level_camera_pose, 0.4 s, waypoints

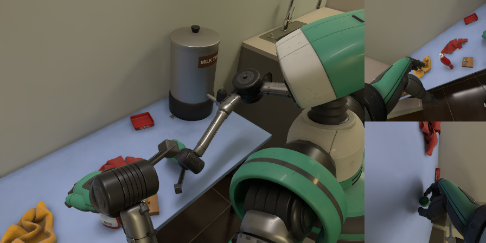R 14 784 704, 33 72 61, -88 0 47, 22, tips 14 21 124, 15 73 125, 6 43 74, -10 40 66, -22 39 60. L -133 472 277, 0 100 0, 77 0 -64, 96, tips 15 12 123, 21 -106 124, 4 -106 125, -13 -107 122, -28 -104 102. Base. Camera 801, 2 65 76, 100 -3 0
R503696426533572561412500547022t500500500i500500500m500500500r500500500l500500500 L467618319500600500577500436096t500500500i500500500m500500500r500500500l500500500 B500500500

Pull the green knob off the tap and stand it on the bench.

R503695427533572561412500547016t501504500i500495500
